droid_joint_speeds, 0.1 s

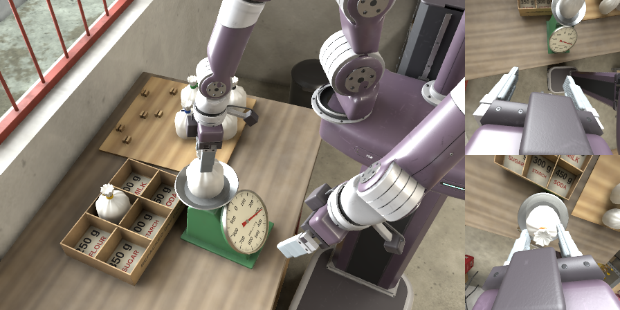R joints 54 4 43 114 1 12 -1, 243 -435 1085, 9 -11 -99, -80 -60 0, 56. L joints -33 31 3 98 39 44 -97, 391 -148 1198, -10 -46 -88, -98 21 0, 94. Torso joints 884. Base. Camera 819 -62 1862, -59 -31 -75, -46 89 -1

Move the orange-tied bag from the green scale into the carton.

[0.00, 0.00, 0.00, 0.00, 0.00, 0.00, 0.00, 0.83, 0.00, 0.00, 0.00, 0.00, 0.00, 0.00, 0.00, 0.00, 0.000, 0.000, 0.000, 0.00]
